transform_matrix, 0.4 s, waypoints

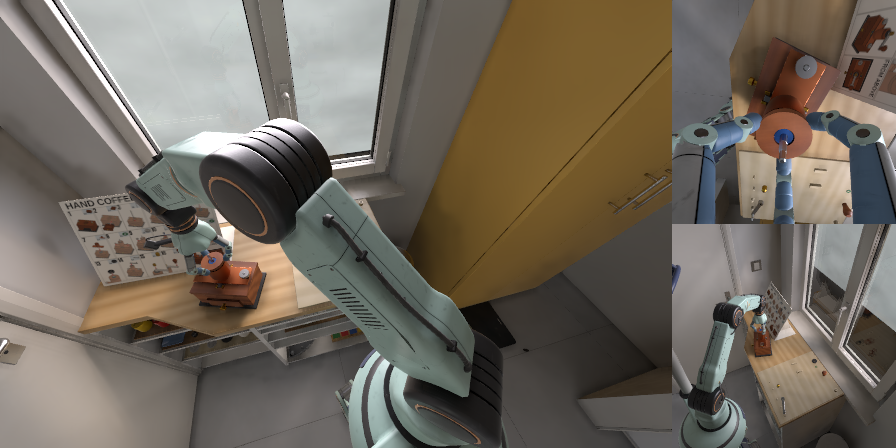R 494 316 188, -2 0 -100, 78 -62 -2, 52, tips 0 -34 146, 30 17 146, -28 16 146. Base. Camera 37 172 733, 57 -31 -76, -48 -88 0
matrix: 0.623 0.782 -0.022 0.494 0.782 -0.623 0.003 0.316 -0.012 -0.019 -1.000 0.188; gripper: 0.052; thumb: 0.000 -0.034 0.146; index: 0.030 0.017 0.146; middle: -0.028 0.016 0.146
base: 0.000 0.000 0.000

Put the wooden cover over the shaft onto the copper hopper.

matrix: 0.623 0.782 -0.022 0.494 0.782 -0.623 0.003 0.316 -0.012 -0.019 -1.000 0.183; gripper: 0.037; thumb: 0.000 -0.026 0.144; index: 0.018 0.010 0.143; middle: -0.017 0.008 0.143
